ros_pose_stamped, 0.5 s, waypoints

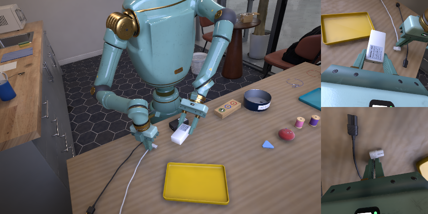R 359 -374 15, 5 3 -100, 92 38 5, 6. L 449 -234 91, 20 -71 -67, -96 -27 1, 45. Camera 913 -635 668, -68 43 -59, 60 79 -11
right_pose: {position: {x: 0.3589, y: -0.3741, z: 0.0149}, orientation: {x: 0.557, y: 0.830, z: 0.024, w: 0.013}}
right_gripper: {position: 0.0063}
left_pose: {position: {x: 0.4492, y: -0.2344, z: 0.0914}, orientation: {x: 0.730, y: -0.551, z: 0.320, w: 0.247}}
left_gripper: {position: 0.0449}

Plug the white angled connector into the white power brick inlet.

right_pose: {position: {x: 0.3593, y: -0.3731, z: 0.0468}, orientation: {x: 0.557, y: 0.830, z: 0.024, w: 0.013}}
right_gripper: {position: 0.0000}
left_pose: {position: {x: 0.4492, y: -0.2344, z: 0.0918}, orientation: {x: 0.730, y: -0.551, z: 0.321, w: 0.247}}
left_gripper: {position: 0.0349}
